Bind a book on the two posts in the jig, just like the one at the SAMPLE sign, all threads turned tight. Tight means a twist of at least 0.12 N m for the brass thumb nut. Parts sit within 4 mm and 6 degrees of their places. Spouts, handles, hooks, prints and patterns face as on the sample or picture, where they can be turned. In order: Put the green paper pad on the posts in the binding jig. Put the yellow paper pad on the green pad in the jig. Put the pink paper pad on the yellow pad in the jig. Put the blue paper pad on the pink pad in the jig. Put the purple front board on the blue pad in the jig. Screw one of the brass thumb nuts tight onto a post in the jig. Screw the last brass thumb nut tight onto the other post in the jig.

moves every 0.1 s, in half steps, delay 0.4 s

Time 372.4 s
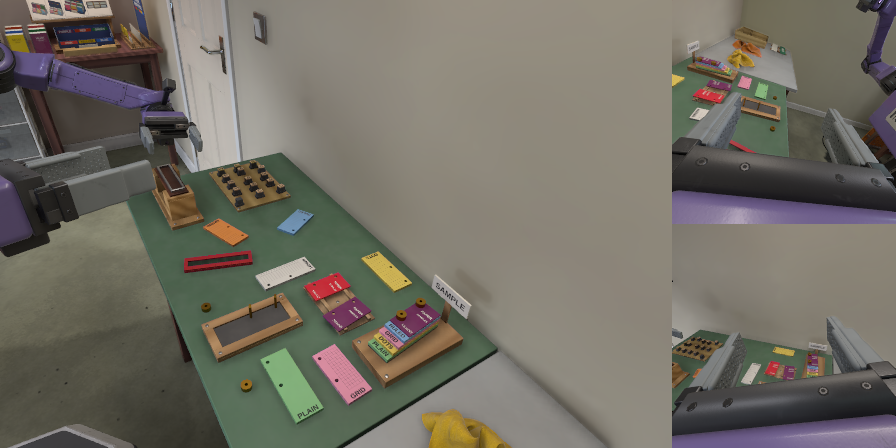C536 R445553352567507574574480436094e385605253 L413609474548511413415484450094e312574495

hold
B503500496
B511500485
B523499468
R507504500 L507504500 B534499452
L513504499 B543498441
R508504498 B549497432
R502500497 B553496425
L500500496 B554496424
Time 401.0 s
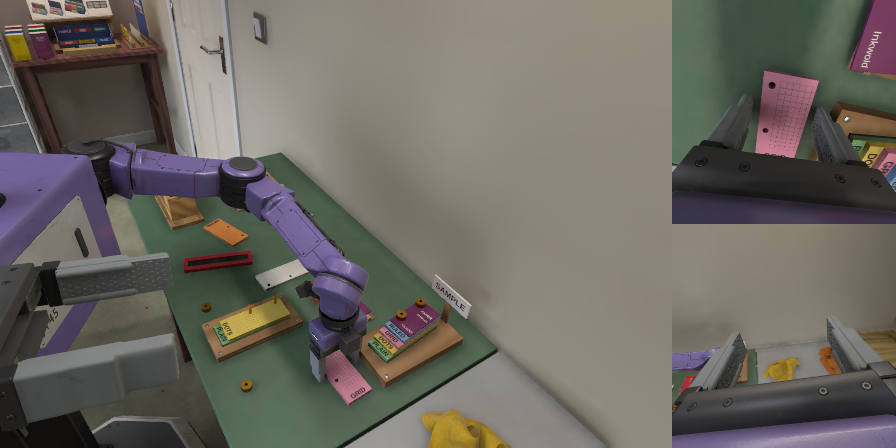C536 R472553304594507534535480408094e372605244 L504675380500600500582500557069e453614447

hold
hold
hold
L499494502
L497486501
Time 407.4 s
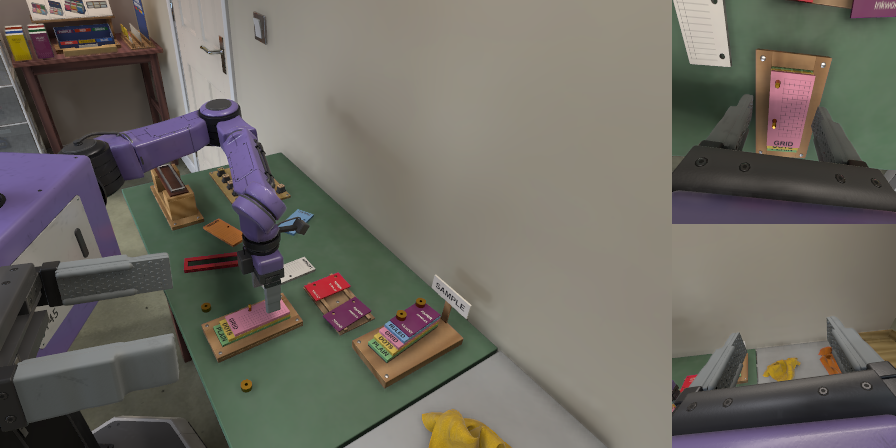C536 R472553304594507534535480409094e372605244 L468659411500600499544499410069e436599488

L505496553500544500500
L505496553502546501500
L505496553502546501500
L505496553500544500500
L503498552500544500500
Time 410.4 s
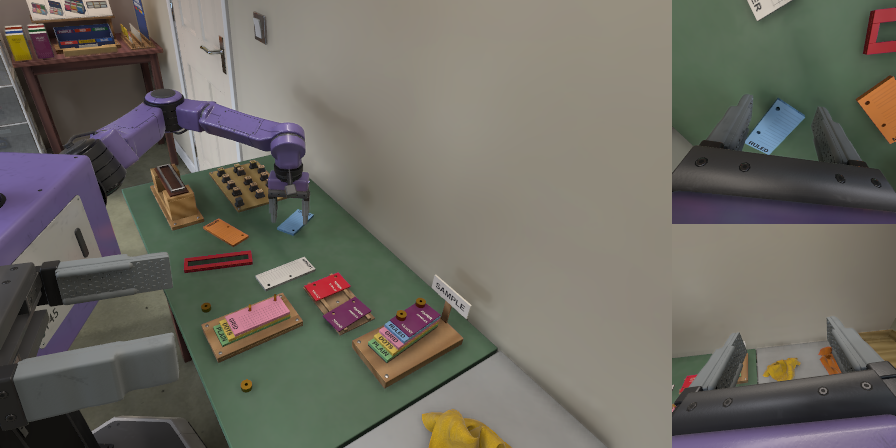C536 R472553304594507534535480409094e372605244 L474661481500600500400500508069e396602511

L504508535500530500500
L503506525503522499500
L502504515
L500502507500506500500
L499500502500502500500
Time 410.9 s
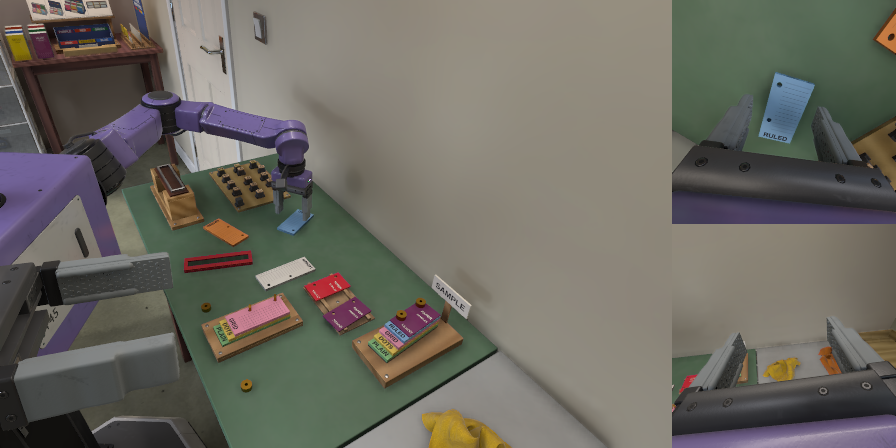C536 R472553304594507534535480409094e372605244 L475664492500600500408500540069e394604512

hold
hold
hold
L500508500
L500516500
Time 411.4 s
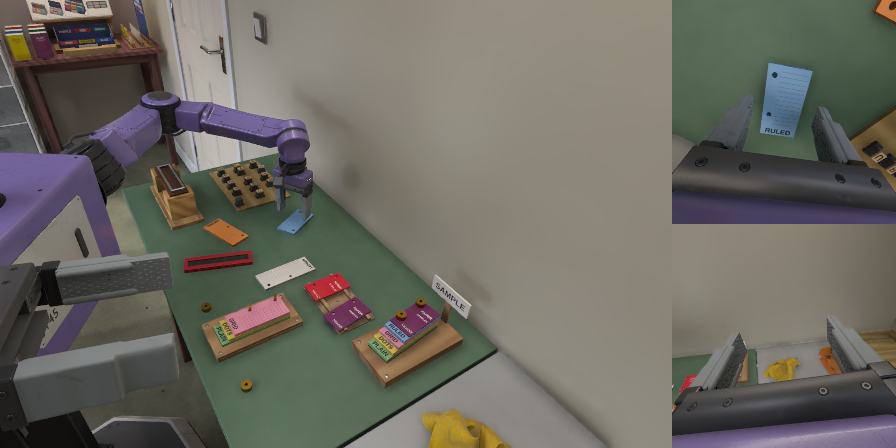C536 R472553304594507534535480409094e372605244 L476665495500600500412500548069e393604512

L500530500
L500538500
L500540500
L498534499
L498524499
L500514500
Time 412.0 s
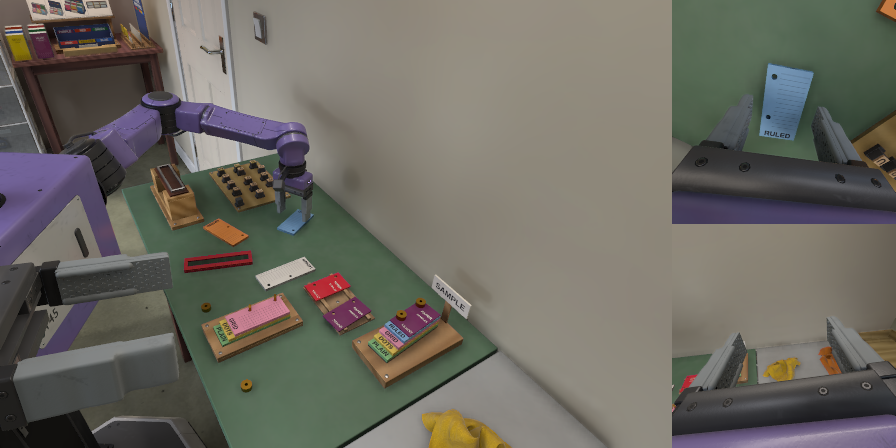C536 R472553304594507534535480409094e372605244 L476668495500600500412500547069e394604512

hold
L500502500
hold
L500500500500498500481
L500500500
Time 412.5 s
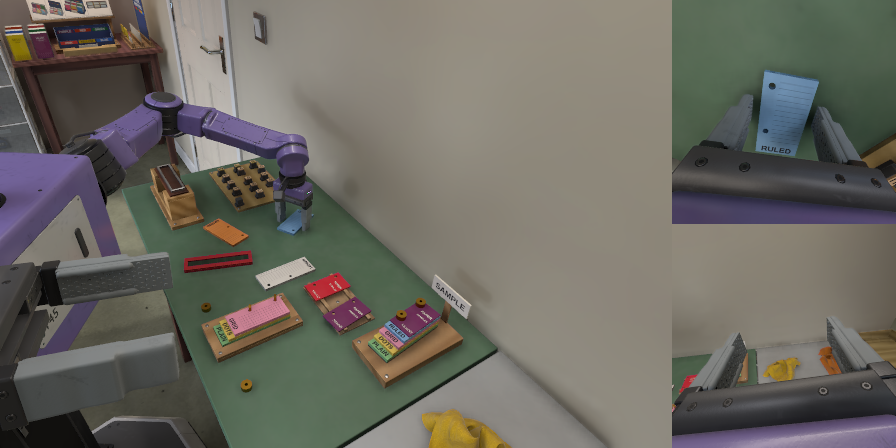C536 R472553304594507534535480409094e372605244 L475675495500600500412500547069e394604512

hold
hold
hold
hold
hold
hold
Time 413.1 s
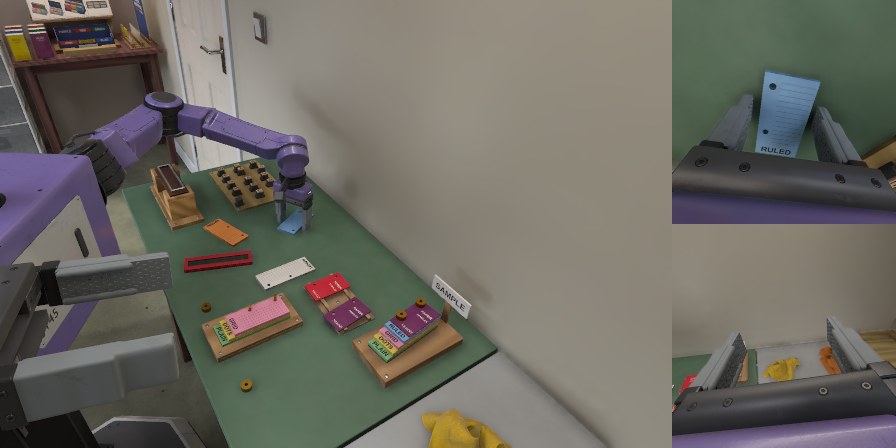C536 R472553304594507534535480409094e372605244 L476675495500600500412500547069e395604512

hold
hold
L500494500
L498486499
L499474494500496500500
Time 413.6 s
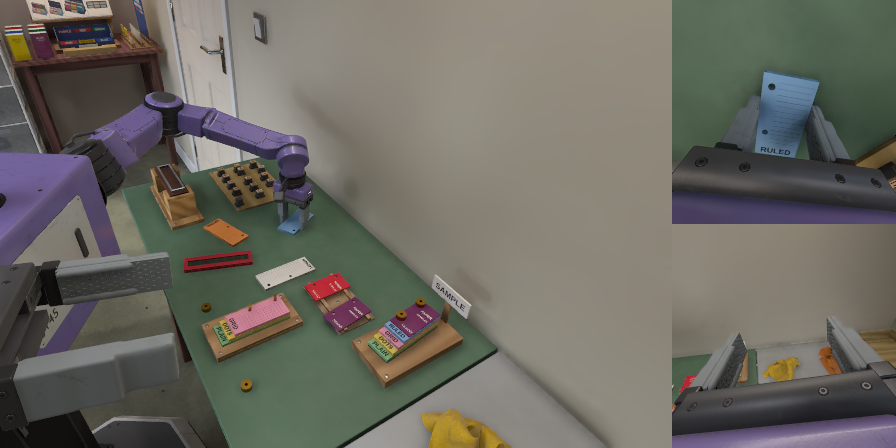C536 R472553304594507534535480409094e372605244 L476675495500600500412500547053e395604512

L499466487500490500500
L499464476500480500500
L498468466499470502500
L497474456499462502500
L496480450500458500500
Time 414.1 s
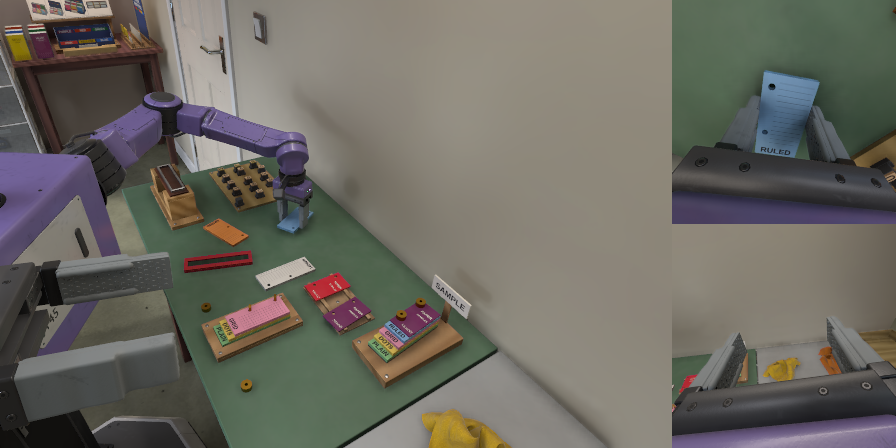C536 R472553304594507534535480409094e372605244 L475672494500600500411500545053e394604512

L495482447500456500500
L495484447498454499500
L496484446498454499500
L496486446500454500500
L495486447500454500500
